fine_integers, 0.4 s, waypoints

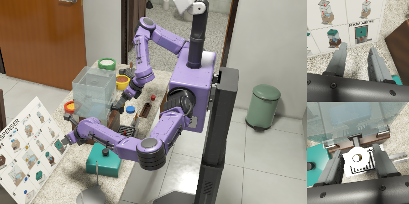R 368 66 230, 54 -4 -84, -7 -100 0, 54. L 531 315 157, 64 -30 -71, -42 -91 0, 40. Base. Camera -56 1389 1206, 16 -80 -57, -97 -23 5
36767,6578,23032,29936,-1029,8837,5438,53121,31478,15725,26885,-5944,11149,3996,0,0,0

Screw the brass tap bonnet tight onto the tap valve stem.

36665,6717,22999,29323,14953,8574,5437,53138,31433,15749,26899,-5944,11142,3996,12,0,11
